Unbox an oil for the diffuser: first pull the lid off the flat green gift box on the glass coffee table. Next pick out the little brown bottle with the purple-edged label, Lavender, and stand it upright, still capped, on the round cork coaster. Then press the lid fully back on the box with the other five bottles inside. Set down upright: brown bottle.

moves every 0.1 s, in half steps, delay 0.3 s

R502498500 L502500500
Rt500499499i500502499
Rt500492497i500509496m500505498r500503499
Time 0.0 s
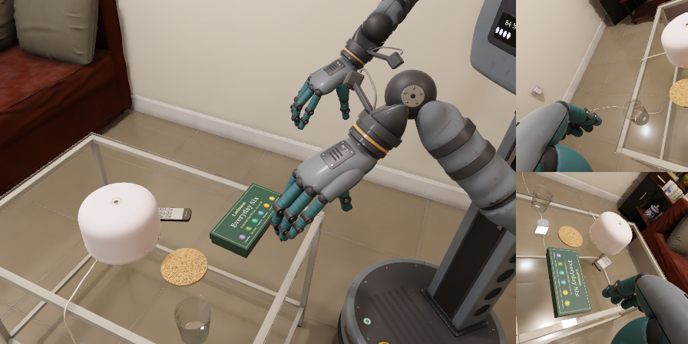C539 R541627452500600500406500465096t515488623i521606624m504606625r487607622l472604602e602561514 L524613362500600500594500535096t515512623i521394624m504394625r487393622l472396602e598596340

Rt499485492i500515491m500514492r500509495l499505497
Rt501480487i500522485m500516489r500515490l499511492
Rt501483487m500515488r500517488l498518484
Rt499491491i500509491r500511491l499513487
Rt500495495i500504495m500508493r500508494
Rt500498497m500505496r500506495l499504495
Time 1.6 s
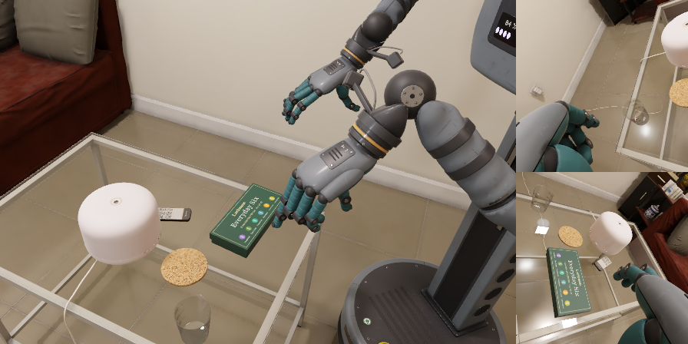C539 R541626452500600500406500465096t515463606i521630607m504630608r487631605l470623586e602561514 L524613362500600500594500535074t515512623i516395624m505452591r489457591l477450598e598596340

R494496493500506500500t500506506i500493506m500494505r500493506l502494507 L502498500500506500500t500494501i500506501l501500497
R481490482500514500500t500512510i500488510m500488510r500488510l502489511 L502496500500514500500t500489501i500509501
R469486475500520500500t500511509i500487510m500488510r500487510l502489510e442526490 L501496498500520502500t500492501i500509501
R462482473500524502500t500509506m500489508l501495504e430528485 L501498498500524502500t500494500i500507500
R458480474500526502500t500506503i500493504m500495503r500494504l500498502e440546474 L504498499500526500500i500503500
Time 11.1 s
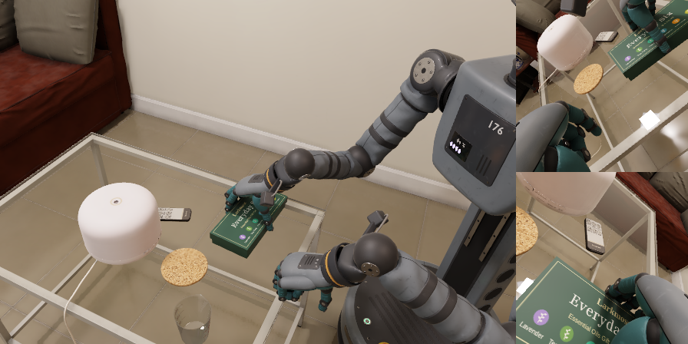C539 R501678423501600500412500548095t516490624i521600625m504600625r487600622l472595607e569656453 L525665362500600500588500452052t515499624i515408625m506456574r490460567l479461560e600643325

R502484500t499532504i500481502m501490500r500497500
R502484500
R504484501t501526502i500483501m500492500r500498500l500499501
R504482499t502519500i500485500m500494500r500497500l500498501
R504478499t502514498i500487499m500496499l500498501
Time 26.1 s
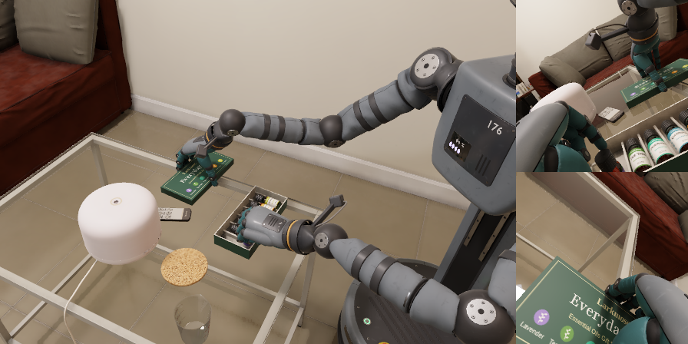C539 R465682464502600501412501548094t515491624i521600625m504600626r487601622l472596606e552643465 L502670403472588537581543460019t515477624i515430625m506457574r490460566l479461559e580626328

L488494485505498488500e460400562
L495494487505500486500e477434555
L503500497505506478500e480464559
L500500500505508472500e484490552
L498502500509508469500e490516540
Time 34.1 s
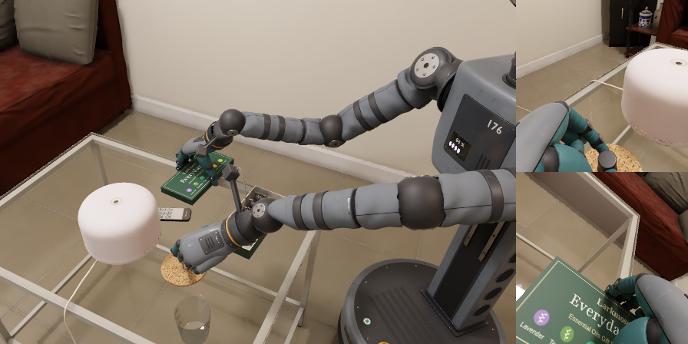C539 R465682464502600501412501548094t515491624i521600625m504600626r487601622l472596606e552643465 L469669390466582547583502556008t515469624i516438625m506455563r490458556l478458551e563603359

L506500500t501495499i500505499
Lt500501500i500501500
Li500499500
Lt500502500i500499500
Lt500502500i500498500
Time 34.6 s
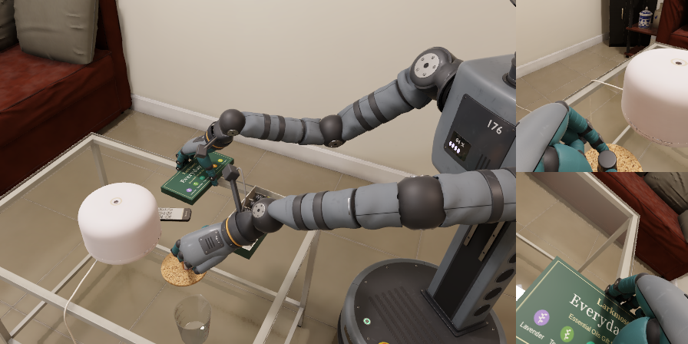C539 R465682464502600501412501548094t515491624i521600625m504600626r487601622l472596606e552643465 L469669390466582547583502556008t516469624i516437626m506455563r490458556l478458551e563603359

Rt501526503 Lt500503500i500497500
Lt500508500i500491499m500501504r500500503l500501501
Lt500508500i500491499r500501504l501503503
Li500493500m500500506r500503504l501502505
Lm500500506r500501505l500501503
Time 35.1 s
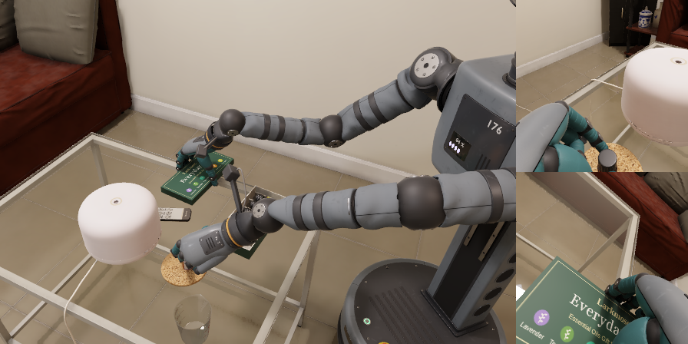C539 R465682464502600501412501548094t515491624i521600625m504600626r487601622l472596606e552643465 L469670390466582547583502556013t515472624i515435626m506455563r490458556l478458551e563603359

Lm500500506l500500502
Lm500500505r500500504l500500502
R504492499
R504482499 L506496499r500500502e500510494
R502462500 L506490499t500505500i500495500l500500502
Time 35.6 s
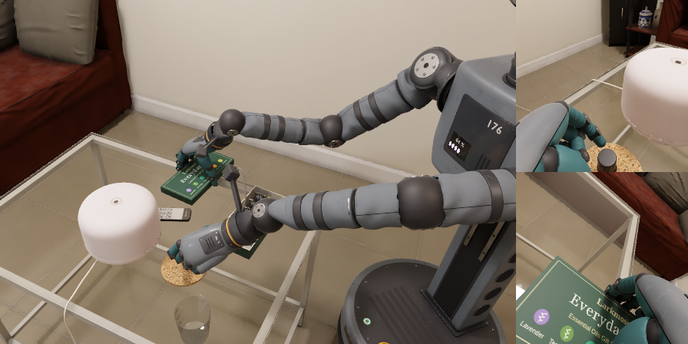C539 R465682464502600501412501548094t515491624i521600625m504600626r487600622l472596606e552643465 L469670391466582547583502556024t515480624i515425626m506456572r490459563l478461556e563603359

R500442500 L505482497r500500501
R513436486 L503468497t500505500
R538444463 L506462500l501500501e500486484
R559462441 L510448491e503486462
R570482428 L514432476e508474444
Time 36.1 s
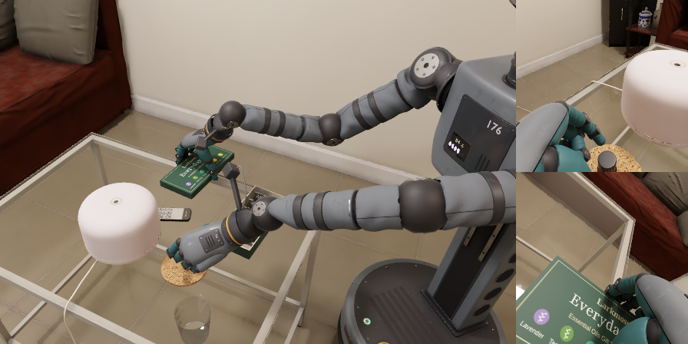C539 R465674464502600501412501548094t515491624i521600625m504600626r487600622l472596606e551642466 L469668390466582547583502556030t515484624i515422626m506456574r490460566l478461559e563602358

R575494421t499525503 L522430455e514474426
R579498420 L532442432
R579500420 L537454418
R579500420501498498500 L537458418
R572500426 L532466432
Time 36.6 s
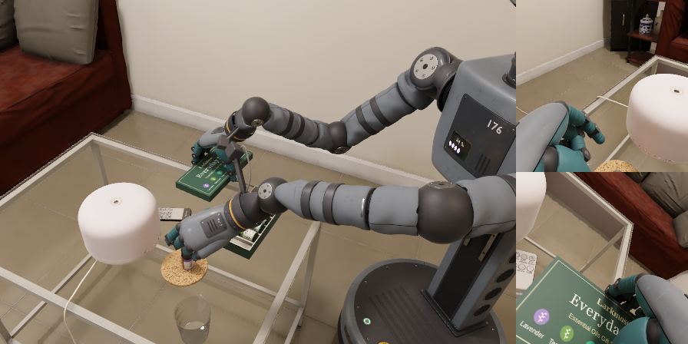C539 R480666449501600501412500548094t515491624i521600625m504600626r487600622l472596606e556647462 L471653385466582546582502557033t515486624i515420626m506456574r490460566l479461560e565595345

R560500437e514512474 L525478452e524480465
R542504456 L514488474
R523512478 L508494490
R510514491
L502500500
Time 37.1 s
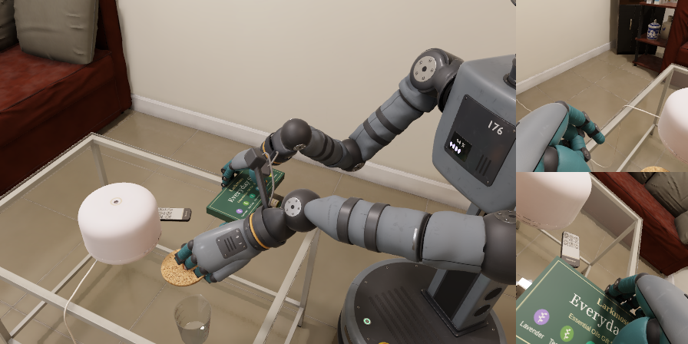C539 R500665429502600502412500547094t515491624i521600625m504600626r487600622l472596606e563653454 L480643366466582547582502556033t515486624i515420626m506456574r490460566l479461560e574587326

hold
hold
L502500501
hold
L500500502
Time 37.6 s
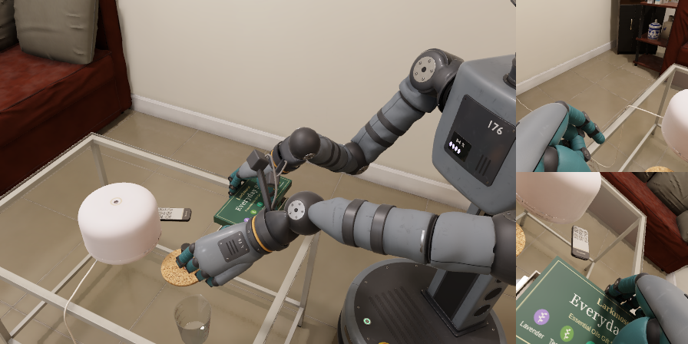C539 R503668426502600502412501547094t515491624i521600625m504600626r487600622l472596606e565655453 L480642365466582547583502556033t515486624i515420626m506456574r490460566l479461560e575586325

hold
L500498500
hold
hold
Rt498525503
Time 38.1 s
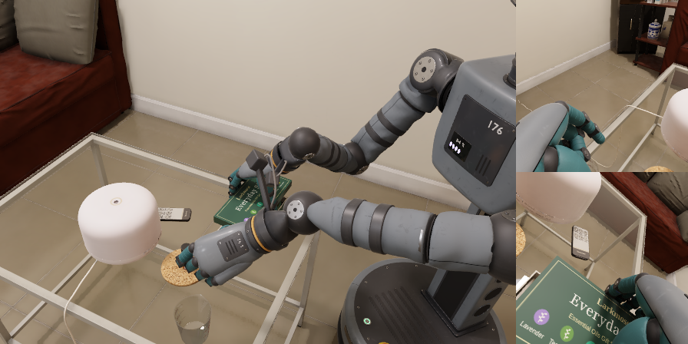C539 R503668426502600502412501547094t515491624i521600625m504600626r487600622l472596606e565655453 L480642365466582547583502556033t515486624i515420626m506456574r490460566l479461560e574587325

R500504494502500501500
R501516481505500505500
R500522477508500506500
R501522481507500504500
R501518489503498503500
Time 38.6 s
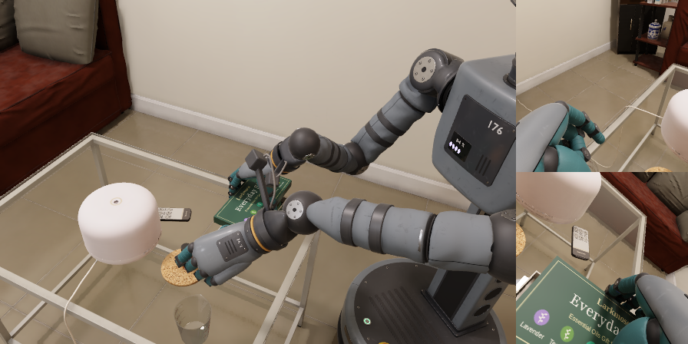C539 R503668426502600502412501547094t514491624i521600625m504600626r487600622l472596606e565655453 L480642365466582547583502556033t515486624i515420626m506456574r490460566l479461560e574587325

R503516495
R501512504500500500500
R499504511
R497500513
R500502506
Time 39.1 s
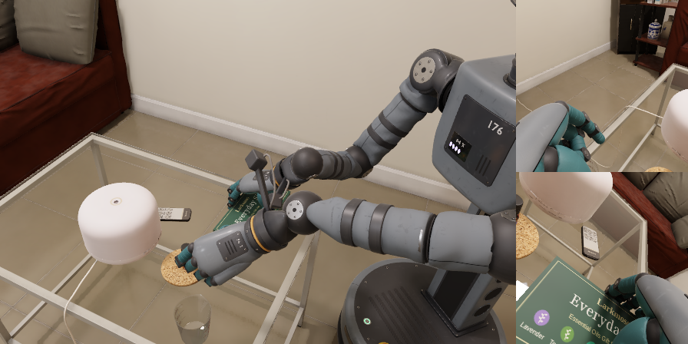C539 R502674422498600507412495547094t514491624i521600625m504600626r487600622l472596606e567656452 L480642365466582547583502556033t515486624i515420626m506456574r490460566l479461560e574587325

R500504502498500499500
R500506502495500497500
R500506502495500497500
R502506500495500497500
R502504500495500497500
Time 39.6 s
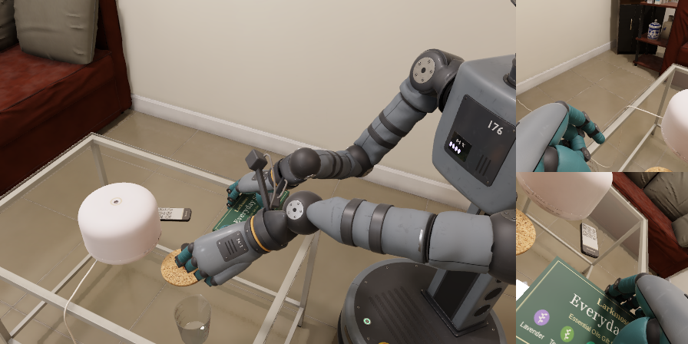C539 R502675424499600506412496547094t514491624i521600625m504600626r487600622l472596606e568656453 L480642365466582547583502556033t515486624i515420626m506456574r490460566l479461560e574587325

hold
hold
Rt500525503
hold
R502502500
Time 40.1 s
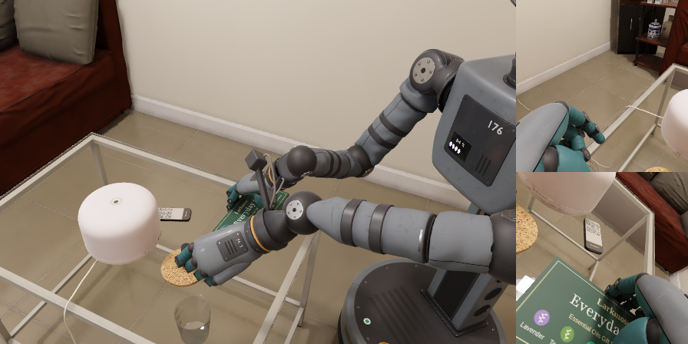C539 R502677424502600502412501547094t514491624i521600625m504600626r487600622l472596606e568656453 L480642365466582547583502556033t515486624i515420626m506456574r490460566l479461560e574587325

R500506500
R500510500
R502510500
R502510500
R502512500
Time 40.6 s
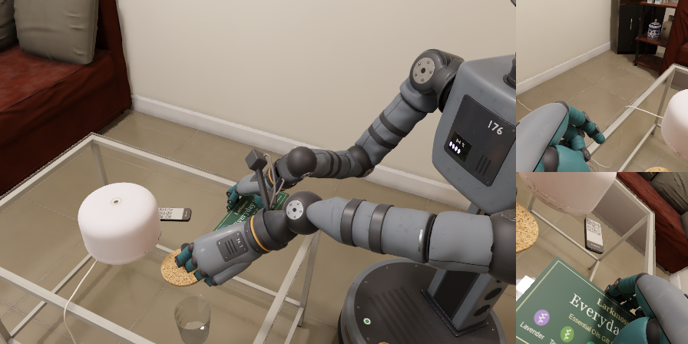C539 R502677424502600502412501547094t514491624i521600625m504600626r487600622l472596606e568656453 L480642365466582547583502556033t515486624i515420626m506456574r490460566l479461560e574587325

R502514500
hold
R504512501
R502500501t502526504
hold
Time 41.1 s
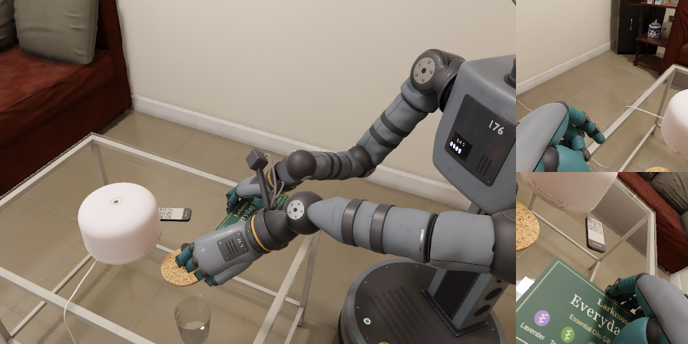C539 R502679423501600502412500547094t514490623i521600625m504600626r487600622l472596606e569657453 L480642365466582547583502556033t515486624i515420626m506456574r490460566l479461560e574587325

hold
hold
R502502500
hold
Rt501514503i500492502m500495501r500498500
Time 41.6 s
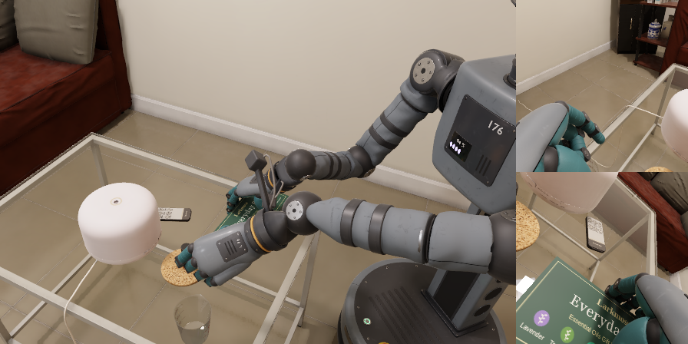C539 R502679424502600502412500547095t514490624i521600625m504600626r487600622l472596606e569657453 L480642365466582547583502556033t515486624i515420626m506456574r490460566l479461560e574587325

Rt500501500i500499500m500499500r500499500
R504500499t500499500i500501500m500501500r500501500l500501500
Rt500499500i500501500m500502500r500502500l500502499
R504498499t500499500i500502500m500502500r500503500
R502496501t500499499i500502500m500502500r500503500l500504498
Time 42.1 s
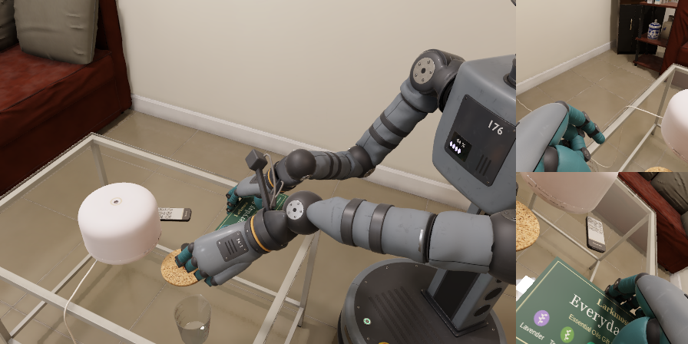C539 R502679424502600502412500547096t515489623i521600625m504600626r487600622l472596606e569657453 L480642365466582547583502556033t515486624i515420626m506456574r490460566l479461560e574587325

R502486501t500493497i500507497m500508497r500508498l499510495
R500468500t500491495i500511494m500511495r500510496l499514492
R500446502t500494497i500509495m500508496
R504428509i500504498m500504498
R508422515t501501500e489492457
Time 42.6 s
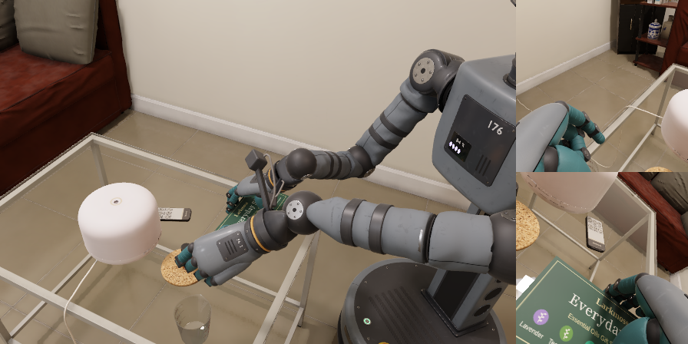C539 R502678424502600502412501547096t515486622i521606624m504605625r487605621l472599605e569657453 L480642365466582547583502556033t515486624i515420626m506456574r490460566l479461560e574587325

R514428521i500499501r500501500l500502498e513502414
R516444523e520502408
R513462519e512496435
R507476513e505492464
Rl499502498e500496484
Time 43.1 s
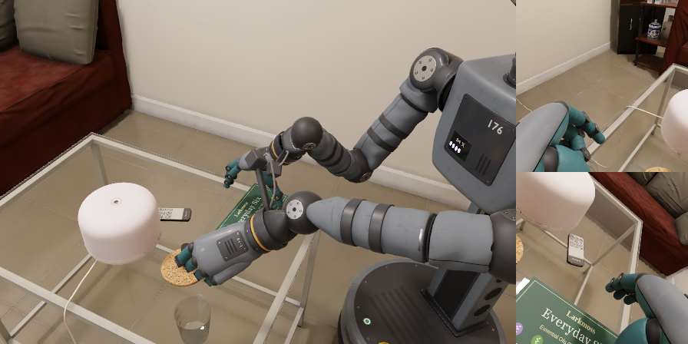C539 R503660426501600501412501547096t515481619i521613620m504613622r487614618l472609599e566655443 L480642365466582547583502556033t515486624i515420626m506456574r490460566l479461560e574586325

R502498501
hold
Rl500502498
hold
hold
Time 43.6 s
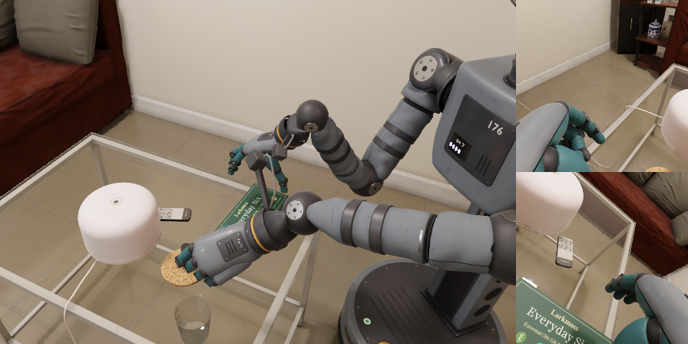C539 R505654429502600502412501547096t516481619i521613620m504613622r487614618l472608600e568654433 L480642365466582547583502556033t515486624i515420626m506456574r490460566l479461560e574587325

Rl499502498
hold
hold
hold
Rl500502498
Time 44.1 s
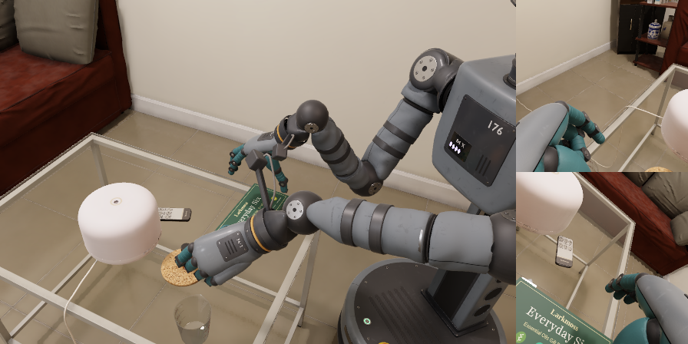C539 R505654429502600502412501547096t516481619i521613620m504613622r487614618l473607600e568654433 L480642365466582547583502556033t515486624i515420626m506456574r490460566l479461560e574587325

hold
hold
Rl499503498
hold
hold
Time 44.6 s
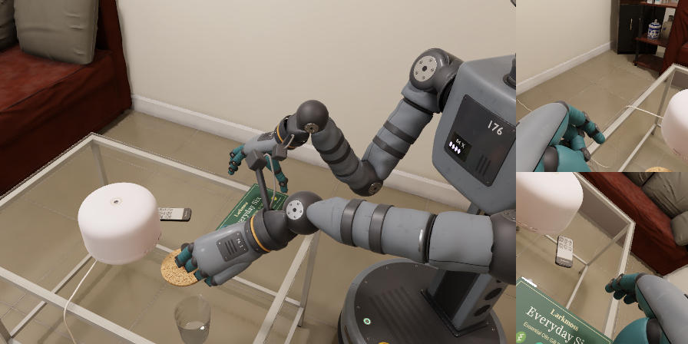C539 R505654429502600502412501547096t516481619i521613620m504613622r487614618l473606601e568654433 L480642365466582547583502556033t515486624i515420626m506456574r490460566l479461560e574587325

hold
Rl499504498
hold
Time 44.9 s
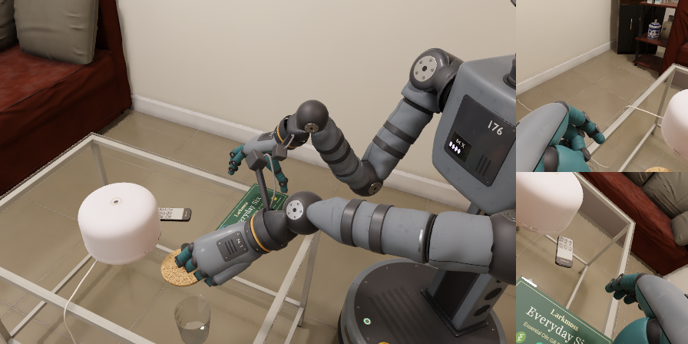C539 R505654429502600502412501547096t516481619i521613620m504613622r487614618l473606601e568654433 L480642365466582547583502556033t515486624i515420626m506456574r490460566l479461560e574587325

Rl499503497
hold
Rl500501499
hold
Rl500500501
Rl500501500
hold
hold
hold
Rl500499500
hold
hold
hold
Rl500500501
hold
hold
hold
hold
Rl500501499
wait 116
done
